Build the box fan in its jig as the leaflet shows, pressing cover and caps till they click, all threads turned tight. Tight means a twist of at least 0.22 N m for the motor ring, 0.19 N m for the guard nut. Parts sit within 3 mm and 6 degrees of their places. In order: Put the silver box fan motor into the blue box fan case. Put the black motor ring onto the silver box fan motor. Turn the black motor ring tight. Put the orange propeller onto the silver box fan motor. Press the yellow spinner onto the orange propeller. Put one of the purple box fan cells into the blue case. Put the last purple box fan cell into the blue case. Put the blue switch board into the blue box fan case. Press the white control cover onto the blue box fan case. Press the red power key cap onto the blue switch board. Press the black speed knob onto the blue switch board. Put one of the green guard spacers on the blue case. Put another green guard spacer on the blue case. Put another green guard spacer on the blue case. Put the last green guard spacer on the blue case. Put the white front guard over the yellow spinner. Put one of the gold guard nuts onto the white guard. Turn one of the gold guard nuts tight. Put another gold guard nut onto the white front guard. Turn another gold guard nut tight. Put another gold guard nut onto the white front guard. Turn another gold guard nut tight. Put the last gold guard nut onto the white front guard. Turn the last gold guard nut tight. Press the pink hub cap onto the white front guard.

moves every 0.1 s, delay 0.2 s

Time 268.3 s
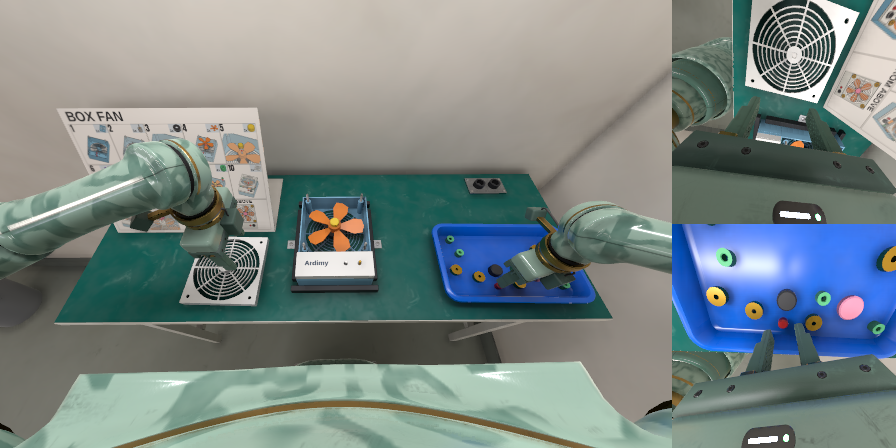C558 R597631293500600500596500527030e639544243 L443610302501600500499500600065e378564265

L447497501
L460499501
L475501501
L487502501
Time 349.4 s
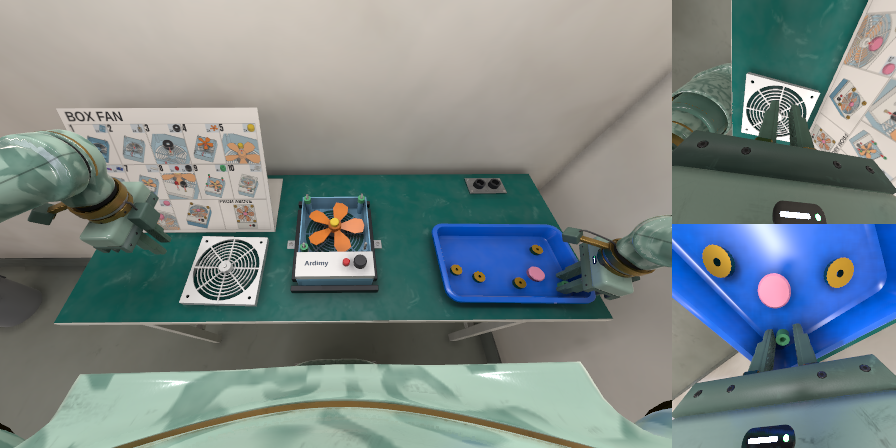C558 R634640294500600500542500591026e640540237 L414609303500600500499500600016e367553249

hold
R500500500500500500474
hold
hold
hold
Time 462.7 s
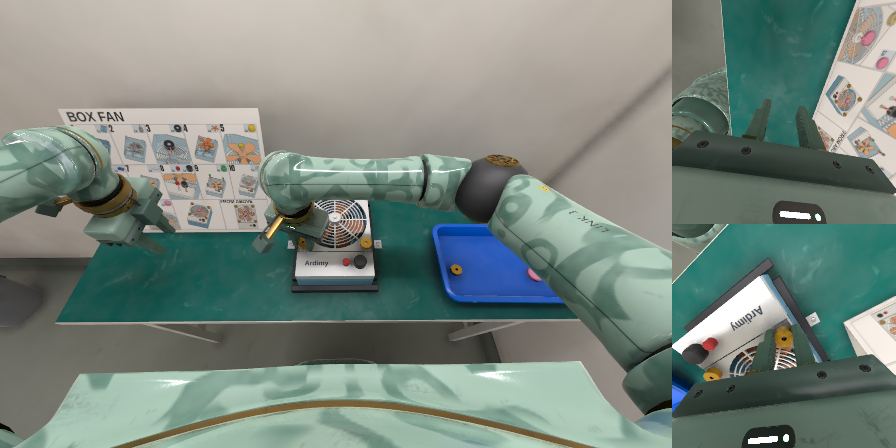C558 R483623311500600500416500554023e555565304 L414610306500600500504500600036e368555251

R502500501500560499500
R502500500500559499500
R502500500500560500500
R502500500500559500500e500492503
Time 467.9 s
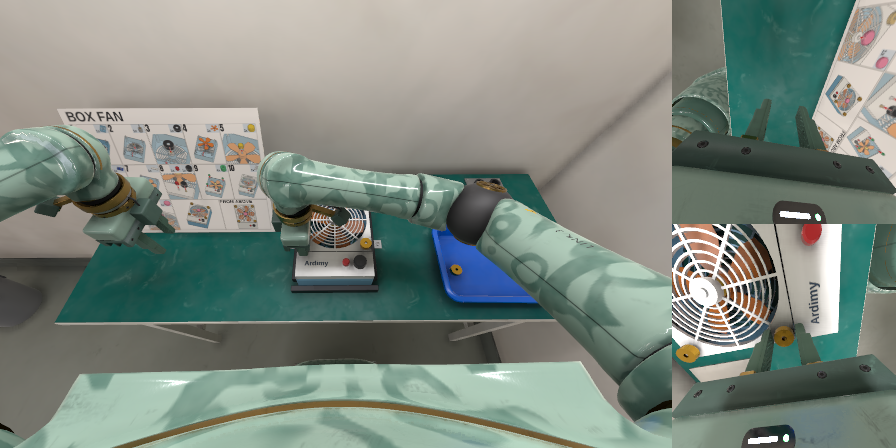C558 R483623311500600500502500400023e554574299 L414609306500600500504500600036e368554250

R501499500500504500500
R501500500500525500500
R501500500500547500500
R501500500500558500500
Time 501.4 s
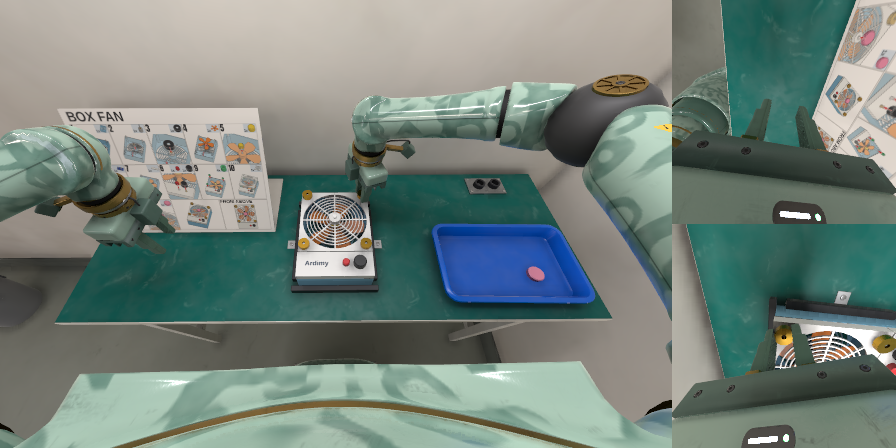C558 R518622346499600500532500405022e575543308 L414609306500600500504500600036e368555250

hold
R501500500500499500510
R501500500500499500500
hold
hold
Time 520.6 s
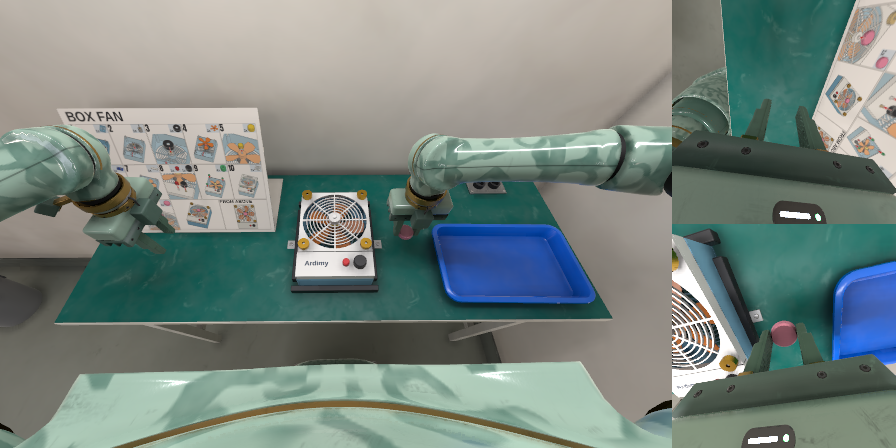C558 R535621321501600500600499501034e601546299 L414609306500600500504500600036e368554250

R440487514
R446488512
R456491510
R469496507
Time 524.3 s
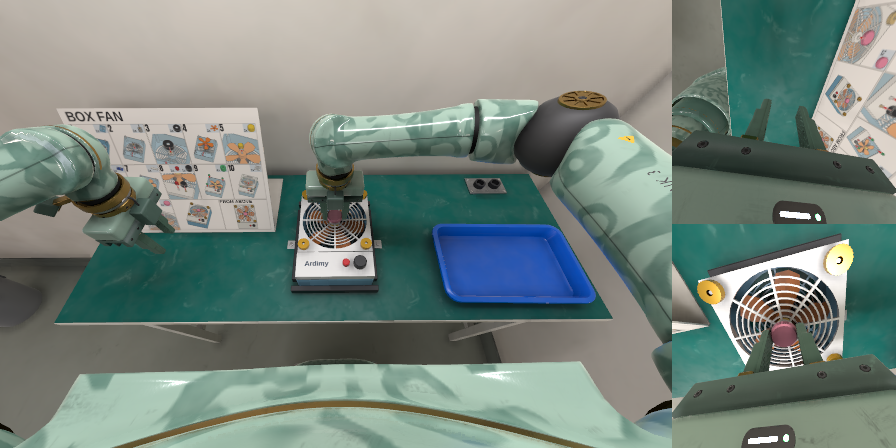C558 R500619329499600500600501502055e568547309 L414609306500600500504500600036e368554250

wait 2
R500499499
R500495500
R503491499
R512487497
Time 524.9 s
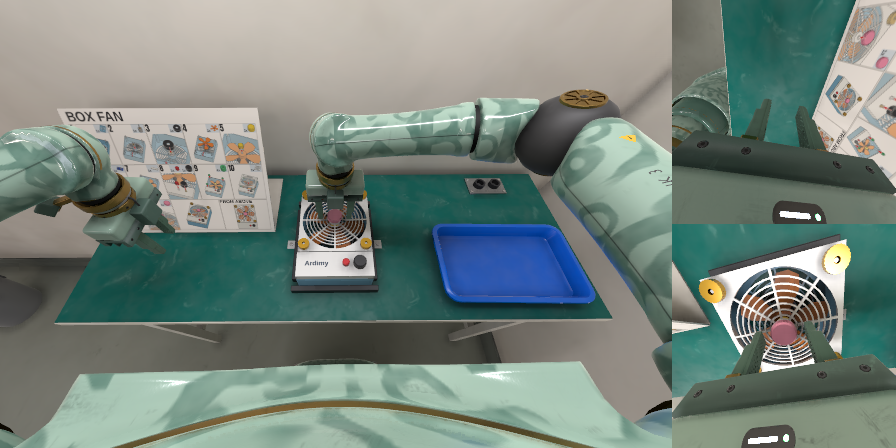C558 R500619329499600500600501502055e568547309 L414609306500600500504500600036e368554250

R524486494
R541489489
R555493486
R560496484
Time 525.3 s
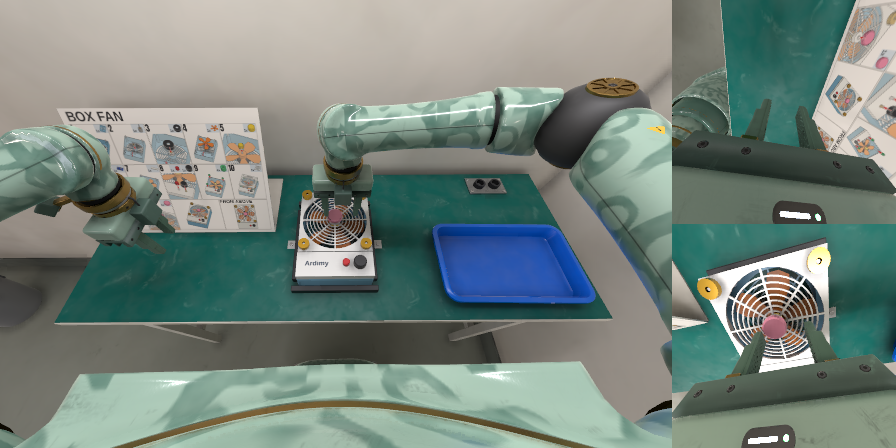C558 R508614327499600500600501502055e580543308 L414609306500600500504500600036e368554250

R561496484
R560496484
R560496484
R560496484
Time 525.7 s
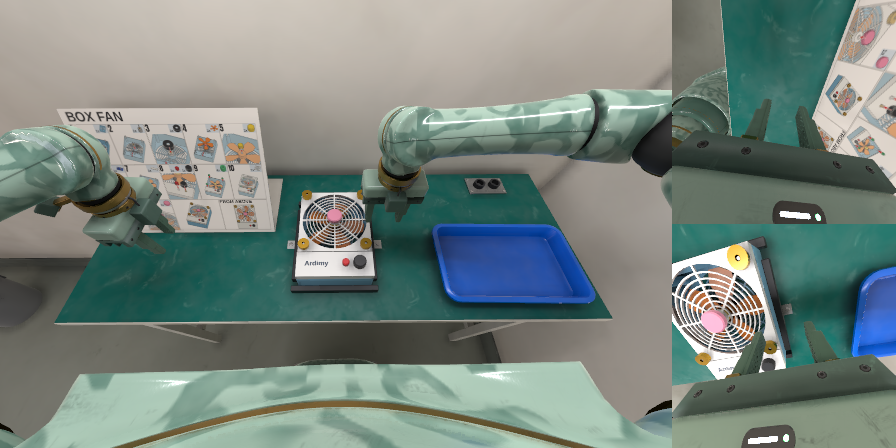C558 R534612321498600501600502502055e604540297 L414609306500600500504500600036e368554250

R561496484
R562496484
R561496485
R557496486
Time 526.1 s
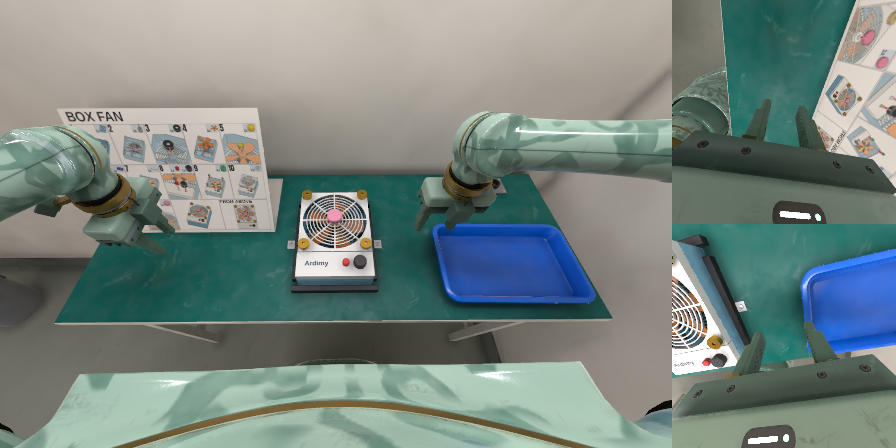C558 R559610314498600500600502502055e625539278 L414609306500600500504500600036e368554250

R550498487
R538500490
R524502493
R511502497
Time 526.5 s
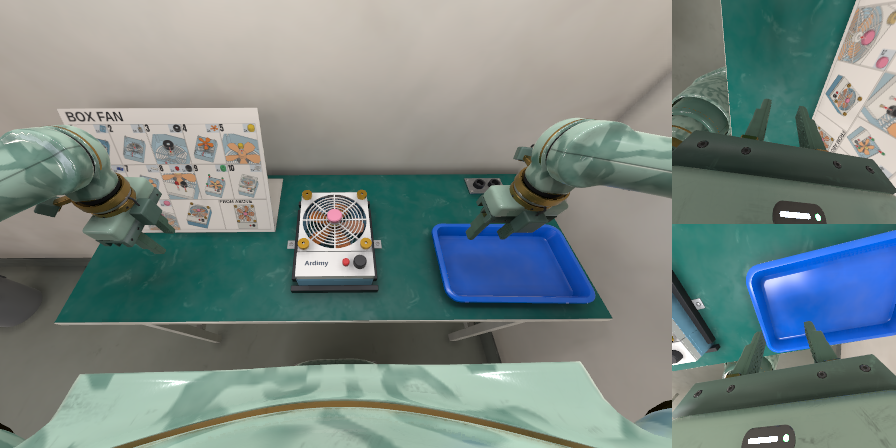C558 R582609308498600500600502502055e635539258 L414609306500600500504500600036e368554250

hold
R501499500500500499500
hold
hold
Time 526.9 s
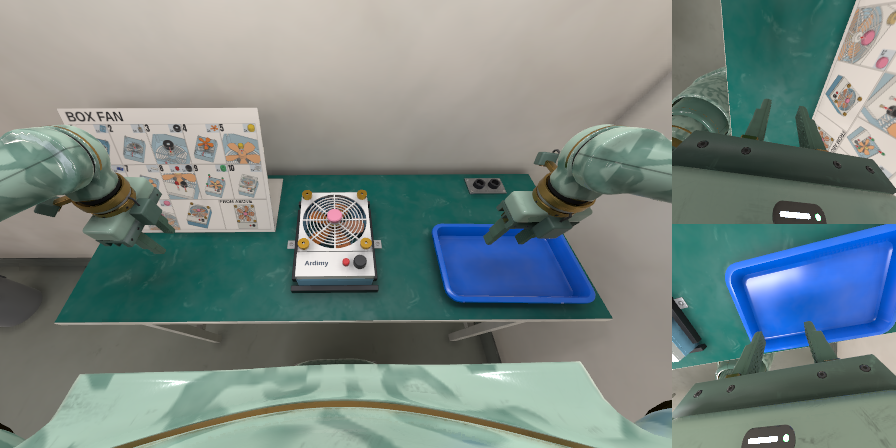C558 R587609307499600500600501502055e636539256 L414609306500600500504500600036e368554250

R500500500
hold
hold
hold
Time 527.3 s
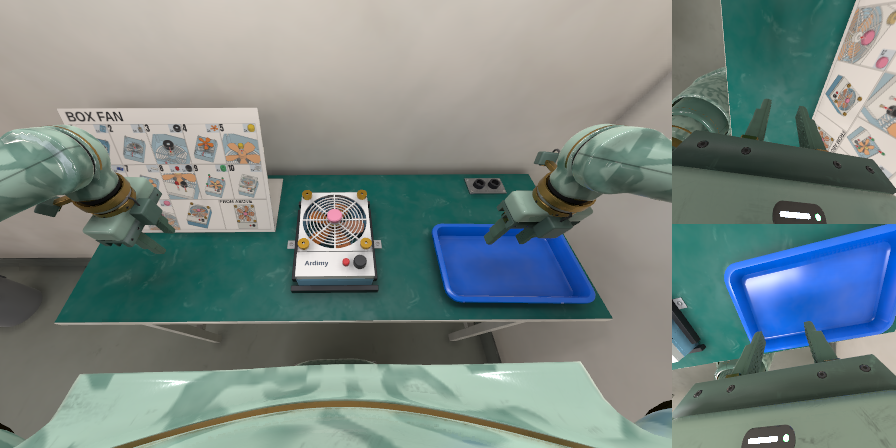C558 R587609307500600500600500502055e636539256 L414609306500600500504500600036e368554250

hold
hold
hold
hold
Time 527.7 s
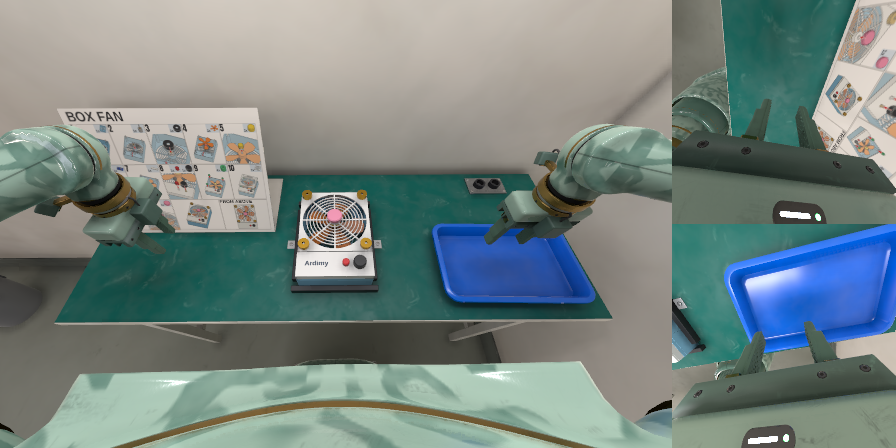C558 R587609307500600500600500502055e636539256 L414609306500600500504500600036e368554250

done
